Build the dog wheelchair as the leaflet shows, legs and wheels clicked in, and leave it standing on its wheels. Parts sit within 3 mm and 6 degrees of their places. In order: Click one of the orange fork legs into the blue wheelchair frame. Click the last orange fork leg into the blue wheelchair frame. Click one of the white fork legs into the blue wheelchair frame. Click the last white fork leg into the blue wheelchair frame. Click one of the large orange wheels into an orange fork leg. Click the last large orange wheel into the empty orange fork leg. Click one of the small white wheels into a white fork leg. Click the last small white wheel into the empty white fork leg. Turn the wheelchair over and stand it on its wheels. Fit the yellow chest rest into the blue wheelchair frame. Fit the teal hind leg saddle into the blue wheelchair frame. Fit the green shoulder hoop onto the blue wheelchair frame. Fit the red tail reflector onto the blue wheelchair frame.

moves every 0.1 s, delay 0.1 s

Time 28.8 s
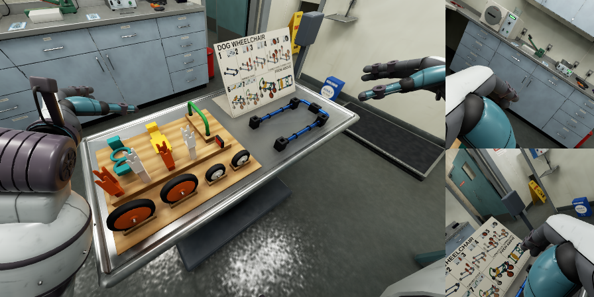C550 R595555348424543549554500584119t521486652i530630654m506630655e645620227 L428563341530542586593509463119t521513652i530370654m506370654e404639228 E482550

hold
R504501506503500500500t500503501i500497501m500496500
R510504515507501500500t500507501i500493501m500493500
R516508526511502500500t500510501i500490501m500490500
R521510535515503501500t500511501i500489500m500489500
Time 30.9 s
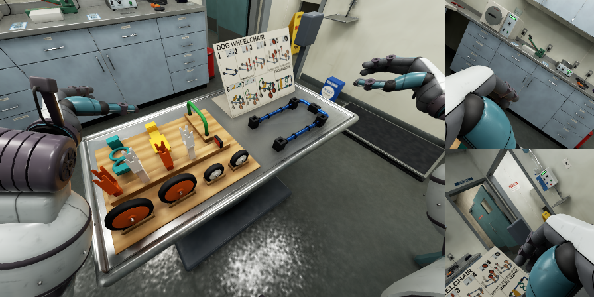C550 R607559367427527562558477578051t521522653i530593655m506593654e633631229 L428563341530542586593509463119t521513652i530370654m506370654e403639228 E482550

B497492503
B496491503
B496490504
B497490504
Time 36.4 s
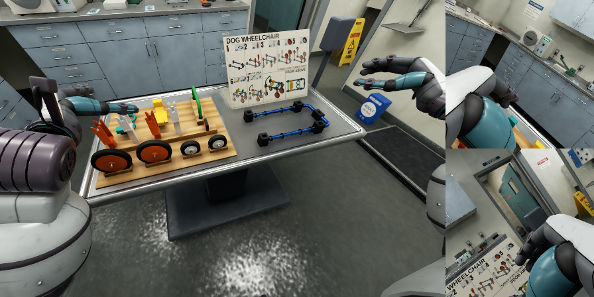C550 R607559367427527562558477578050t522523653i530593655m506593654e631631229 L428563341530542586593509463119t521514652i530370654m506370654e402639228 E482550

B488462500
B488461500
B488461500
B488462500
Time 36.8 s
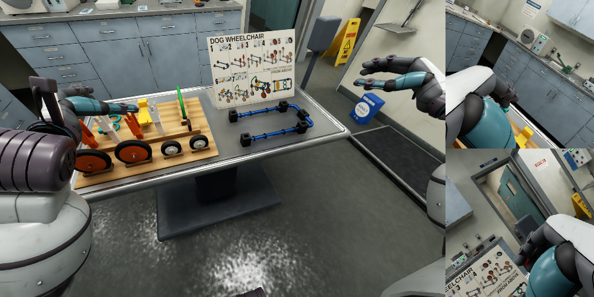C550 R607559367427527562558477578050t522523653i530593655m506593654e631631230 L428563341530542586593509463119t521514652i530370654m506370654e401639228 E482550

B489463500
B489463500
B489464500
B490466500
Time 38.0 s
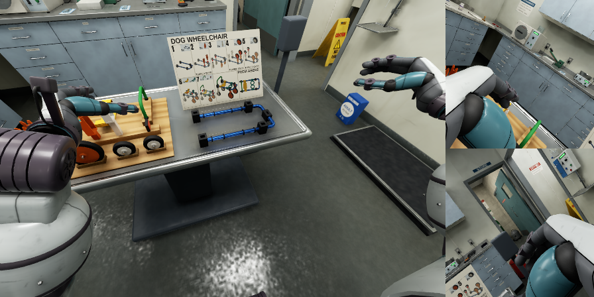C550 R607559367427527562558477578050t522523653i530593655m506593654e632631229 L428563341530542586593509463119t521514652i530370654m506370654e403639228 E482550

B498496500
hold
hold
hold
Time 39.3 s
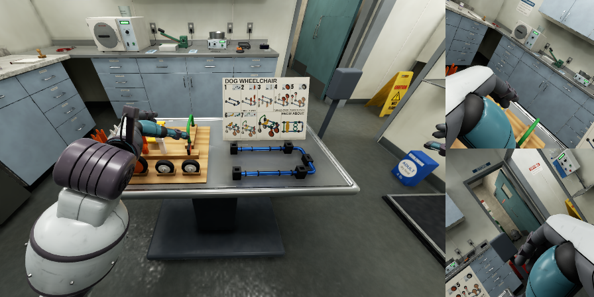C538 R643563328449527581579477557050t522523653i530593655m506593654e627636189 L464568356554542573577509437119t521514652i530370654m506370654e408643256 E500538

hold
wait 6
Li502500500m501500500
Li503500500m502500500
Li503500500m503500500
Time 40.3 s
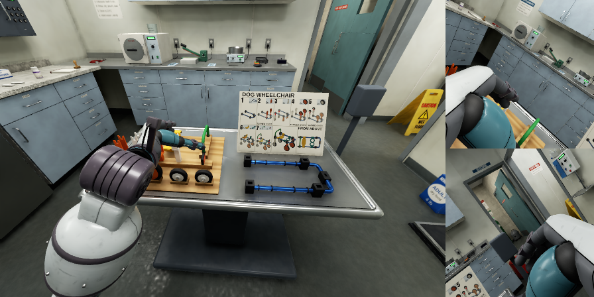C536 R649564320453527584582477553050t522523653i530593655m506593654e625637181 L472569358558542569574509433119t521514652i530371654m506370654e410644261 E503536

hold
hold
hold
hold
R500505504503500497500 L496499500504502499500t500499500i501504501m500502500
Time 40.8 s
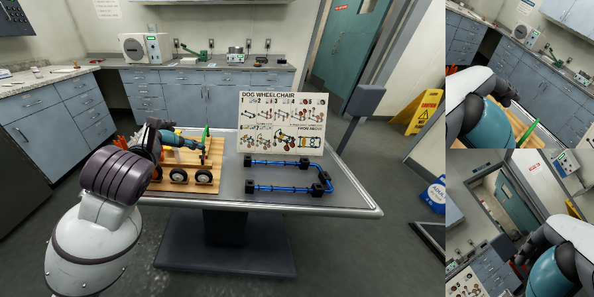C536 R649564320453527584582477553050t522523653i530593655m506593654e625637181 L472569358558542569574509433119t521514652i533371654m509370654e410644261 E503536

R499510509507499494500 L492497500508505498500t500495501i501508501m500505500
R495514514511498492500 L488496501511508498500t500492501i500511501m500508500
R492516516513498489500 L485495502514510498500t500490501i500511500m500510500
R489517517513499487500 L482494504516510498500t500489501i500510500m500511500e464498458
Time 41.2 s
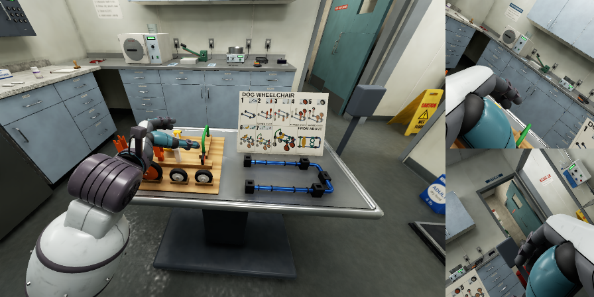C536 R648568324454522586578463551050t522523653i530593655m506593654e620640181 L469567359565533569568516428109t522507653i534381655m509376654e403645253 E503536

R485516516512499487500 L480493505517510498500t500489500i500510500m500511500e463494461
R479513515511498486500 L478492507517510499500t500489500i500510500m500511500e462489467
R473509513510498485500 L475491510517510500500t500489500i500511500m500511500
R467504510509498484500 L469488515517510502500t500489500i500510500m500512500
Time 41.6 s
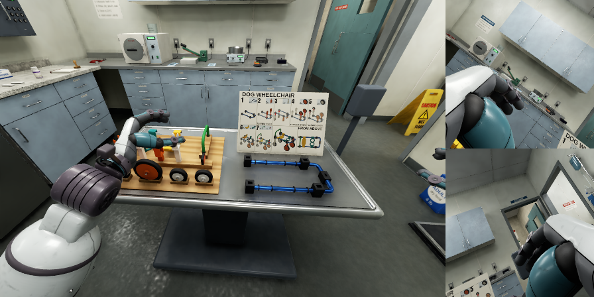C536 R640574331457516589567439543050t522523653i530593655m506593655e617641179 L461563361575517564556534425082t522494653i534393655m509390654e387642238 E503536

R462500507507497484500 L464487520516509504500t500490500i500504500m500510500
R460493503506495484500e507495500 L459486525513507507500t500497500i500503500m500505500
R461487499505493484500e494508512 L456486529510504510500t500497500m500503500
R469480496506490486500e486515523 L455486531505502512500t500499500i500502500
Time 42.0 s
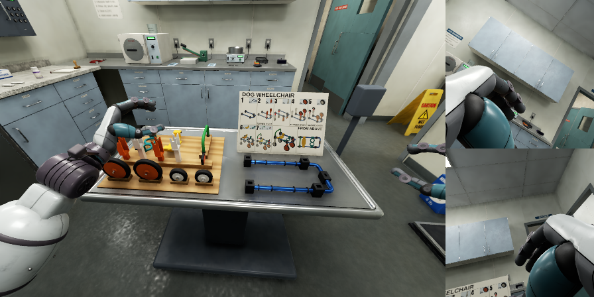C536 R624573333457517588548421539050t522523653i530593655m506593654e622637175 L446557370581512557543554428064t522485653i534400655m509400654e365626234 E503536

R481478493507488488500e482519532 L456487532501500513500t500488499i500507499m500506499
R497478492510487491500e478522542 L459489532497498513500t500499500i500501500m500501500
R510480492511487494500e480520546 L461493531494497513500t499500500i500499500
R516484494511489496500 L466495526492496512500t500504500e475430507
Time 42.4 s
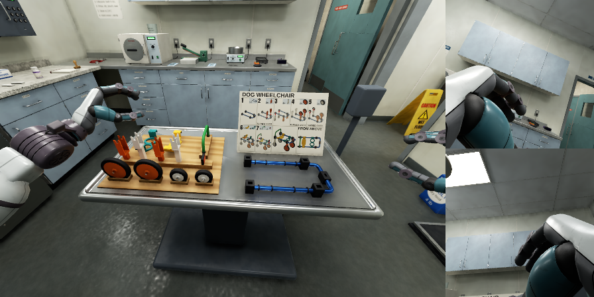C536 R618564330446515583528411535050t522523653i530593655m506593654e615644187 L427553384578527557532561428055t522479653i534404655m509404654e343593238 E503536

R518489495509491497500 L472498520492496510500t500502500e485448505
R518491496508492498500 L477500517492497508500m500499500e491459506
R520491497509492499500 L477500517492497508500e494466507
R524492498510492500500 L475502517490497508500e498478508
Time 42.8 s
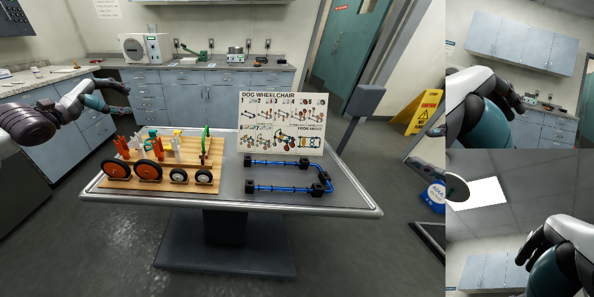C536 R625559328436507577520405525050t522523653i530593655m506593654e611648203 L415553393570544556527557422060t521482653i534402655m509402654e335568241 E503536

R528492498510492500500 L473505517488498508500e502491512
R532492498512491499500 L471507517487499508500
R537493499514491499500 L469511517485499508500
R535494500513492500500 L467516514483500507500
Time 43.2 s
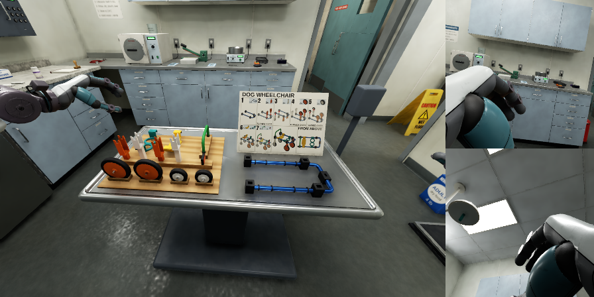C536 R638555327427494568517402510050t522523653i530593655m506593655e611647219 L402556400563561548523545414060t521482653i534402655m509402654e335562245 E503536

R527496500510494500500 L467521510482502506500
R516497500506496500500 L466526504482505503500
L468530498483508500500
L471535491486510497500
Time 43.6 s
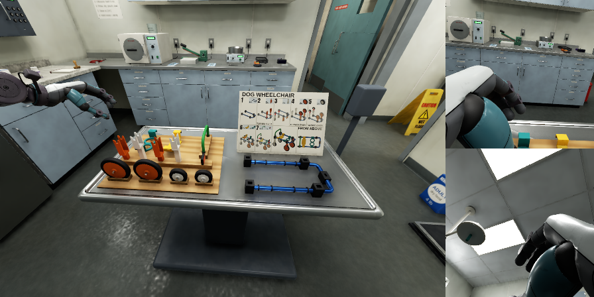C536 R648553326422486561517401499050t522523653i530593655m506593655e614642233 L388567402561575526516521404060t521482653i534402655m509402654e338563253 E503536

L474537485488511494500
L479533484491511494500
L486526486494509495500e502506501
L493515491497505496500
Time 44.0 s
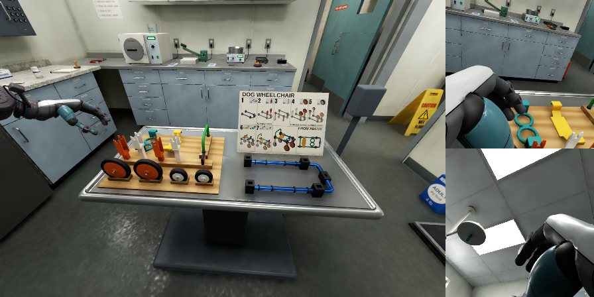C536 R648553326422486561517401499050t522523653i530593655m506593655e615642233 L378582395569572504501505400060t521482653i534402655m509402654e340568256 E503536

L497506496
hold
hold
L507507501500501501500t500499500i500501500m500501500
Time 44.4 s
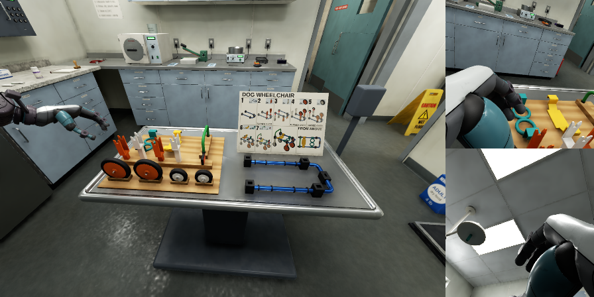C536 R647553326422486561517401499050t522523653i530593655m506593655e615642233 L377585394571570501498503400060t521482653i534402655m509402654e340569255 E503536

L514515502t500496500i500504500m500504500
L520522503i500502500m500502500
L521523503t500499500
L521523502t500499500i500501500m500501500
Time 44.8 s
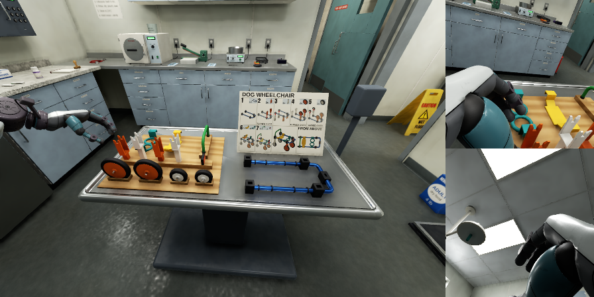C536 R647553326422486561517401499050t522523653i530593655m506593655e615642233 L383591394571571500497503400055t521479653i534404655m509404654e341571256 E503536

L519520502500501500500t500496500i500503500m500503500
L516517501t500499500i500502500m500501500
L513513500t500496500i500504500m500504500
L508508500t500494500i500507500m500506500
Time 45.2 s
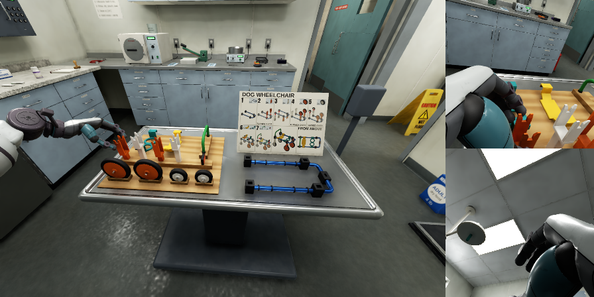C536 R647553326422486561517401499050t522523653i530593655m506593655e615642233 L391599395571571500496503400051t522477653i534406655m509406654e342575256 E503536

Lt500491500i500510500m500510500
Lt500491500i500506500m500505500
Lt500496500i500506500m500505500
Lt500501500i500503500m500505500
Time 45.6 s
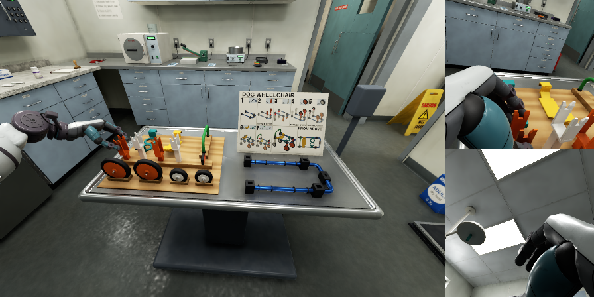C536 R647553326422486561517401499050t522523653i530593655m506593655e615642233 L392601395571571500496503400034t522469653i534415655m509414654e343576256 E503536

Li500501500
Lt500496499i500502499m500500499
Lt500489498i499504499m500500499
Lt501485497i499506498m500502498
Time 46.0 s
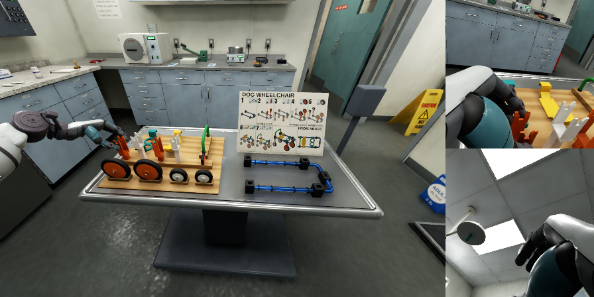C536 R647553326422486561517401499050t522523653i530593655m506593655e615642233 L392601395571571500496503400034t522471653i534417655m509416654e343576256 E503536

L500498500m500504499
L500488500i499507499m500505499
L500477500e497489501
L500469500
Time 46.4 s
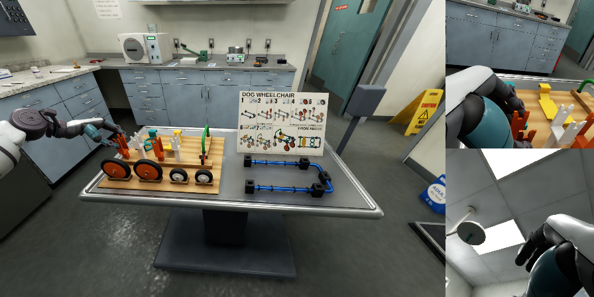C536 R647553326422486561517401499050t522523653i530593655m506593655e615642233 L392598395571571500496503400031t521468653i533417655m509416654e343575256 E503536

L500464500
L500456500
L501449500
L504444500
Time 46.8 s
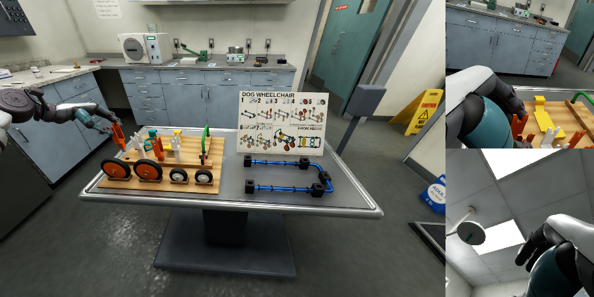C536 R647553326422486561517401499050t522523653i530593655m506593654e615642233 L392581395571571500497503400031t521468653i533417655m509416655e342570258 E503536

L509446500e502484512
L522454500e503485513
L536464499
L548479499
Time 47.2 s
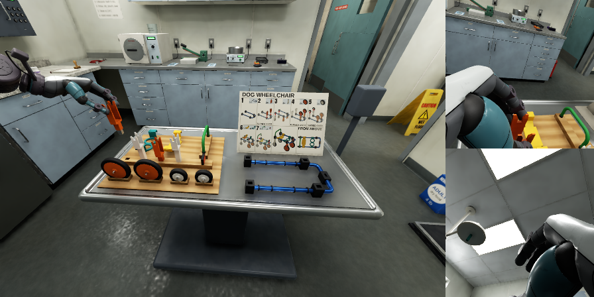C536 R647553326422486561517401499050t522523653i530593655m506593655e615642233 L399559395570571500497503400031t521468653i533417655m509416654e343564263 E503536

L554491499
L556498499500500500500
L556500498e509503515
L556500498e510503516
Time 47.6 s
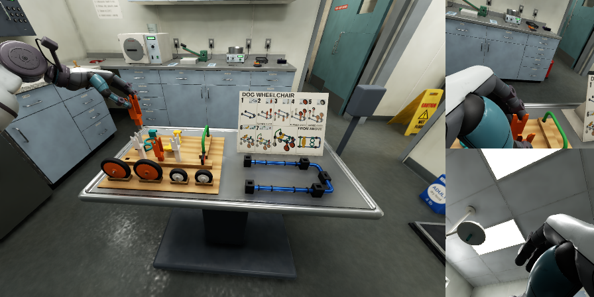C536 R647553326422486561517401499050t522523653i530593655m506593655e615642233 L422555395570571500497503400031t521468653i533417655m509416655e346564269 E503536

L556500498e512504518
L556500499e515505521
L556501499e517505523
L556500499e519503525
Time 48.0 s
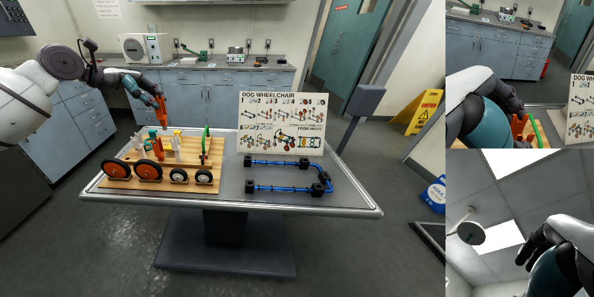C536 R647553326422486561517401499050t522523653i530593655m506593654e615642233 L447555394570571500497503400031t521468653i533417655m509416655e351566277 E503536

L556500498
L556500498500500500500
L556501498
L556500499
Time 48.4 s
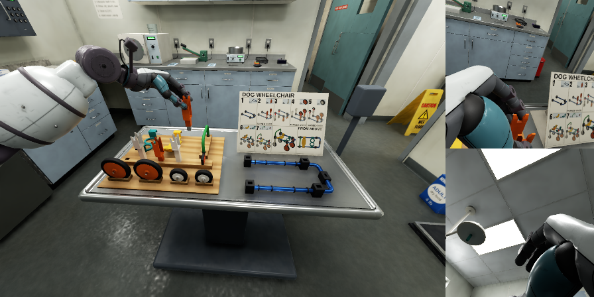C536 R647553326422486561517401499050t522523653i530593655m506593654e615642233 L471555393570571500497503400031t521468653i533417655m509416655e360568288 E503536

L556500499e528502527
L556500499e530500527
L555500498e533501527
L556500498e535502526
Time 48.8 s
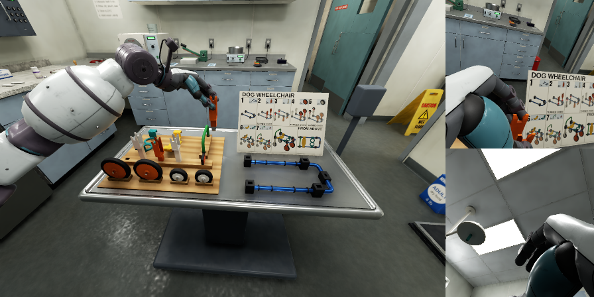C536 R647553326422486561517401499050t522523653i530593655m506593655e615642233 L495555393570571500496503400031t521468653i533417655m509416655e373569300 E503536

L556502499e537502526
L556502499e539501525
L555504499e540502523
L555506498e540503520
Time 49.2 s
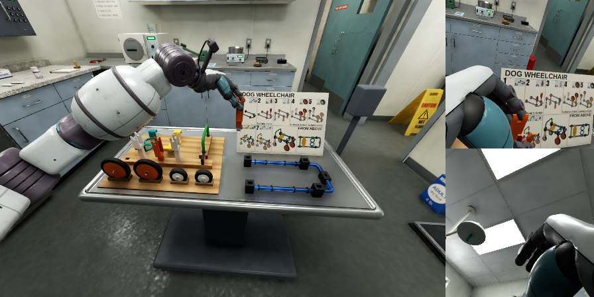C536 R647553326422486561517401499050t522523653i530593655m506593655e615642233 L520556392570571499496503400031t521468653i533417655m509416654e389570311 E503536

L555512498e540505518
L553516498
L552521498
L550523499500499500500e539511510
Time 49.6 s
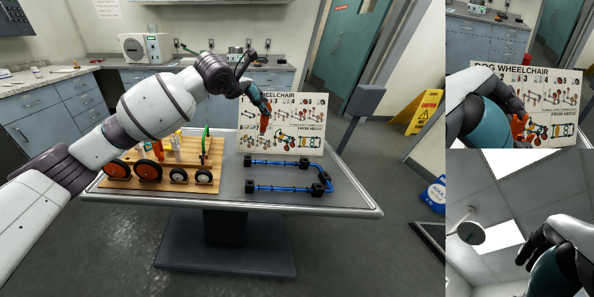C536 R647553326422486561517401499050t522523653i530593655m506593655e615642233 L543561391570571499496503400031t521468653i533417655m509416654e406572319 E503536

L550525499e539510509
L550525499e540511507
L550526498e541512505
L549526498e541511503
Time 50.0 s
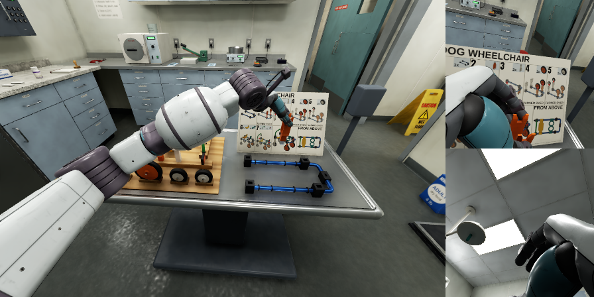C536 R647553326422486561517401499050t522523653i530593655m506593655e615642233 L565572391570571500497503400031t521468653i533417655m509416654e424577323 E503536

L549526498e541511502
L546524499t502489498i500507498m499505498e540510501
L541523499e536510499
L527523499e523510497
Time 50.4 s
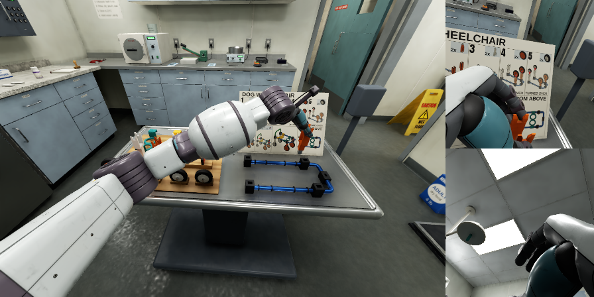C536 R647553326422486561517401499050t522523653i530593655m506593655e615642233 L586583390570571499497503400031t521468653i534417655m509416654e441581324 E503536

L513522499
L503514501
hold
hold
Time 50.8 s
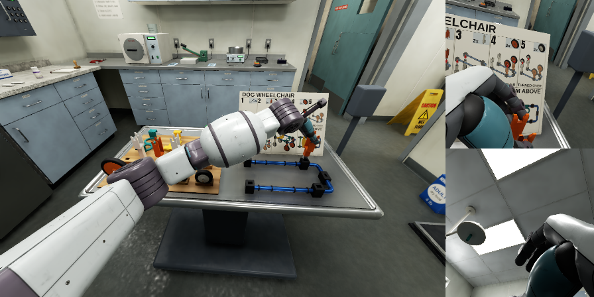C536 R647553326422486561517401499050t522523653i530593655m506593655e615642233 L592590390571571500497503400031t523469653i534417655m508417654e448585323 E503536

hold
L500492499499501500500
L500483498498502500500
L500490498
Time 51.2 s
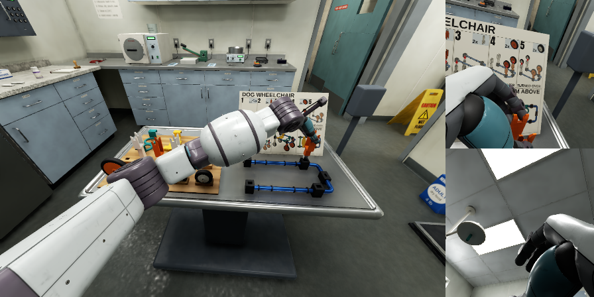C536 R647553326422486561517401499050t522523653i530593655m506593655e615642233 L592588390571571499496502400031t522469653i534417655m508417654e448584323 E503536

L499505499499501500500
L500509500
hold
L500500499
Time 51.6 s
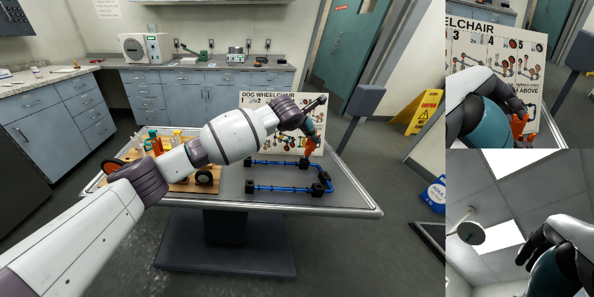C536 R647553326422486561517401499050t522523653i530593655m506593655e615642233 L592588389571571497495501400031t522469653i534417655m508417654e449584323 E503536

hold
hold
L500502500
L499505499500499499500e498502500
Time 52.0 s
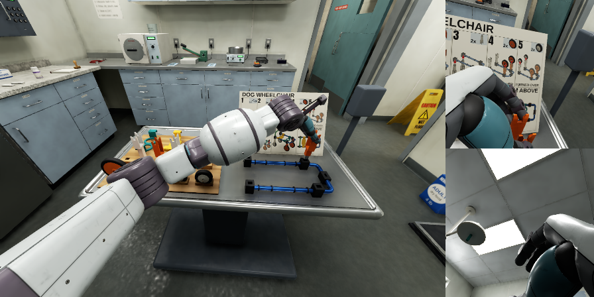C536 R647553326422486561517401499050t522523653i530593655m506593654e615642233 L592588389571571497495501400031t522469653i534417655m508417654e448584323 E503536

L499510499e497504499
L500512500
L500508500
hold
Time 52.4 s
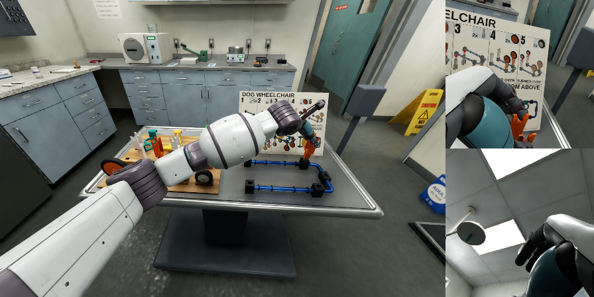C536 R647553326422486561517401499050t522523653i530593655m506593654e615642233 L592592389571570497496501400031t522469653i534417655m508417654e448586322 E503536

hold
Lt500488497m500504499
Lt500484496i499509497m500506498
L501504500t502468490i498516495m500513495
L501509500t505453480i497525491m499521491
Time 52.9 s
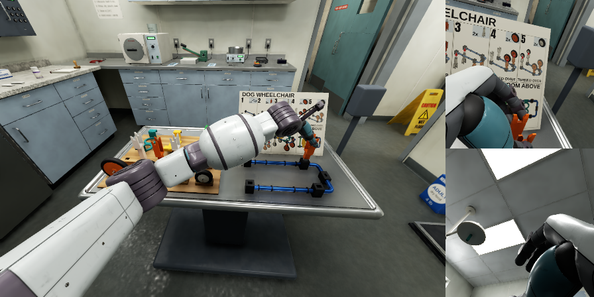C536 R647553326422486561517401499050t522523653i530593655m506593654e615642233 L591592389571570497496501400031t522468653i534417655m508416654e447586322 E503536

L500513500t505451479i496526491m499522491
L500514501500501500500i496527490m499523490
L500519501
L500524501499501501500t505452478i496526491
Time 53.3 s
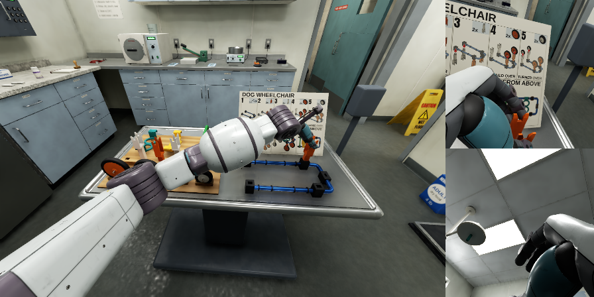C536 R647553326422486561517401499050t522523653i530593655m506593655e615642233 L592595389572570497495501400029t523467653i534417654m509417654e448588322 E503536

L500524501t504453479i496525491m498522491
R502502503 L501523502t503454480
hold
Lt502456481i496525492m498521492
